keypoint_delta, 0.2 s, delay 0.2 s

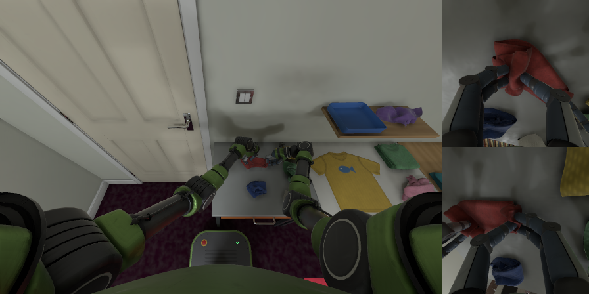R 309 840 466, -33 94 8, 91 34 -22, 0, tips 0 -5 145, 12 7 146, -12 7 146. L 181 831 476, 1 100 0, 90 -1 44, 18, tips 0 17 144, 12 -18 146, -12 -18 146. Base. Head 0 55. Camera 1668, 0 82 57, 100 0 0

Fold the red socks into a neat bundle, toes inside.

R500500500t500529481i500477487m500475486 L499485500502500501494499497t500501500i500500500m500499501 B500500500
